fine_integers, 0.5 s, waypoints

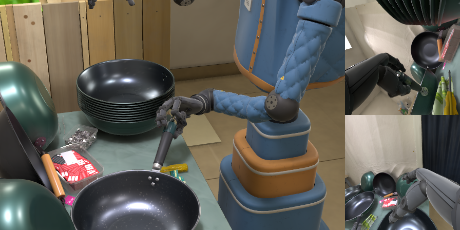R 550 -128 419, 6 76 -64, 99 4 15, 96, tips 17 -13 122, 29 106 123, 6 107 125, -18 107 121. L 454 195 138, 49 80 -35, -65 7 -75, 41, tips 17 -18 124, 26 -76 125, 6 -75 125, -13 -40 67. Camera 827 1543 1008, -24 -83 -51, -96 27 1
54986,-12799,41872,-16391,-18331,-9138,9600,1684,-1268,12194,2905,10595,12350,560,10699,12462,-1797,10678,12109,45381,19537,13786,-15979,10825,553,4091,1660,-1810,12370,2615,-7566,12491,560,-7538,12450,-1309,-4003,6655

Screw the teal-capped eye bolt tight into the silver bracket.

55018,-12817,41862,-16388,-18329,-9149,9600,1682,-1267,12195,2905,10594,12350,560,10697,12462,-1797,10676,12109,45118,19632,13556,-17139,8681,-1051,4100,1640,-1774,12371,2650,-7484,12490,560,-7565,12447,-1322,-4001,6665
